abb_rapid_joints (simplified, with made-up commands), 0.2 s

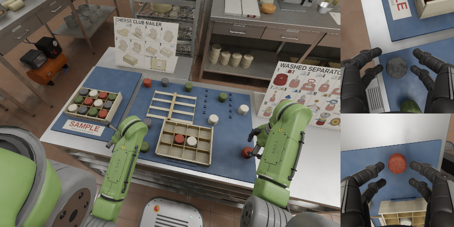R joints 15 -34 87 57 125 141 -64, 429 -288 101, 0 0 -100, -100 9 0, 45, tips 18 -30 146, 18 30 146, -18 31 146, -18 -31 146. L joints -3 -47 55 101 10 -123 -158, 353 316 74, 14 52 -84, 96 -26 0, 55, tips 18 35 146, 18 -36 146, -18 -36 147, -18 35 146. Torso joints 773. Base. Head 12 56. Camera 101 15 748, 55 12 -83, 21 -98 0
T_ROB_R: MoveAbsJ [14.6,-34.4,87.0,56.5,125.4,140.9,-63.8], v10, fine, tool0;
T_ROB_R: g_MoveTo 44.8;
T_ROB_R: Set_thumb [18.4,-30.4,146.1];
T_ROB_R: Set_index [18.4,30.5,146.4];
T_ROB_R: Set_middle [-18.4,30.7,146.4];
T_ROB_R: Set_ring [-18.4,-30.7,146.5];
T_ROB_L: MoveAbsJ [-3.1,-47.3,55.1,100.6,9.8,-122.5,-157.7], v10, fine, tool0;
T_ROB_L: g_MoveTo 55.2;
T_ROB_L: Set_thumb [18.4,35.4,146.3];
T_ROB_L: Set_index [18.4,-35.8,146.3];
T_ROB_L: Set_middle [-18.4,-35.8,146.5];
T_ROB_L: Set_ring [-18.4,35.4,146.3];
Set_torso [773.0];
Set_base [0.0,0.0,0.0];
Set_head [11.9,56.0];

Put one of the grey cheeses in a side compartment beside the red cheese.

T_ROB_R: g_MoveTo 45.0;
T_ROB_R: Set_index [18.4,30.4,146.4];
T_ROB_R: Set_middle [-18.4,30.1,146.3];
T_ROB_R: Set_ring [-18.4,-30.2,146.4];
T_ROB_L: MoveAbsJ [-2.9,-47.0,53.9,100.2,8.8,-120.5,-158.4], v50, fine, tool0;
T_ROB_L: g_MoveTo 52.1;
T_ROB_L: Set_thumb [18.4,33.4,146.3];
T_ROB_L: Set_index [18.4,-32.8,146.3];
T_ROB_L: Set_middle [-18.4,-32.8,146.5];
T_ROB_L: Set_ring [-18.4,33.4,146.3];
Set_base [0.1,0.1,0.0];
Set_head [12.1,56.0];
